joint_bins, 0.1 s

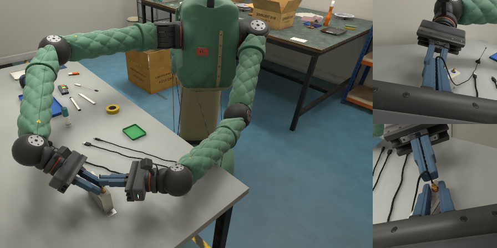R joints 100 56 -113 70 -23 64 -87, 934 -447 92, 17 80 -58, 98 -21 0, 15. L joints 63 -17 -34 41 -76 61 -76, 937 -428 123, -10 -99 -5, -99 10 0, 2. Torso joints 527. Camera 1476 -252 689, -82 8 -57, 8 100 2

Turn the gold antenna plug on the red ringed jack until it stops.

125 115 127 106 129 161 106 35 128 128 128 129 128 128 129 7 127
